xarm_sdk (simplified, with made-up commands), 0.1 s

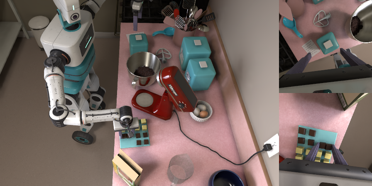R 490 -420 30, 0 0 -100, -93 -38 0, 53. L 390 287 268, 0 0 -100, 0 -100 0, 128. Base. Camera 634 -901 1186, -10 56 -82, 98 22 3
right.set_servo_cartesian([490.5, -420.3, 30.5, -179.9, 0.1, -67.9])
right.set_gripper_position(351)
left.set_servo_cartesian([389.8, 287.4, 268.1, 180.0, 0.0, 0.1])
left.set_gripper_position(850)
base.move(0.0, 0.0, 0.0)

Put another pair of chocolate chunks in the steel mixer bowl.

right.set_servo_cartesian([487.6, -404.2, 65.5, -179.8, 0.1, -67.9])
right.set_gripper_position(339)
left.set_servo_cartesian([389.3, 287.6, 268.0, 180.0, 0.0, 0.1])
